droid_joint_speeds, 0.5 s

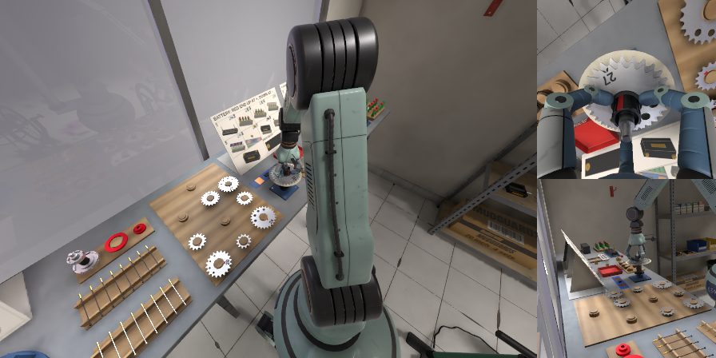R joints 45 22 111 8 43 -78, 312 -321 103, 0 0 -100, 89 46 0, 39, tips 0 -28 132, 24 13 132, -24 14 132. Torso joints 280. Base. Camera 22 149 673, 42 -52 -74, -77 -63 0

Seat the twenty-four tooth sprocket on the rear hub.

[0.00, -0.01, 0.00, 0.00, 0.01, 0.00, 0.67, 0.000, -0.002, 0.000, 0.002, 0.001, 0.000, -0.001, 0.002, 0.000, 0.000, 0.000, 0.000, 0.000]
